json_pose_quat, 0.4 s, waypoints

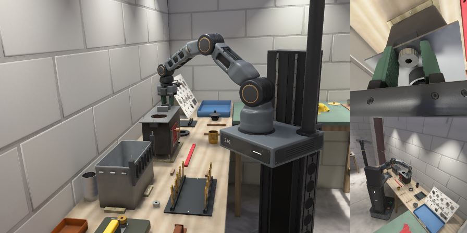R 183 -543 227, -1 0 -100, -52 85 0, 34. Base. Camera 1008 897 594, -50 -83 -26, -85 53 -4
{"arm": {"position": [0.183, -0.543, 0.227], "rotation": [0.002, 0.269, -0.963, -0.002], "gripper": 0.034}, "base": [0.000, 0.000, 0.000]}

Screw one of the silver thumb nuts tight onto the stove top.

{"arm": {"position": [0.184, -0.543, 0.227], "rotation": [0.001, 0.348, -0.937, -0.001], "gripper": 0.016}}
